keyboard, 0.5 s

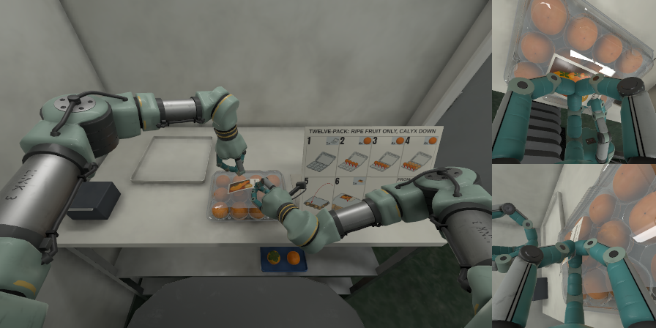R 40 529 417, -43 35 83, 0 92 -39, 0, tips 0 -5 144, 4 4 145, -5 5 145. L -32 498 460, 13 99 0, 51 -6 86, 0, tips 0 9 133, 7 -2 134, -6 -3 134. Base. Head 0 45. Camera 627, 0 71 70, 100 0 0

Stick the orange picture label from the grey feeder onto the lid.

R> d2 f2 z46 L> d1 f3
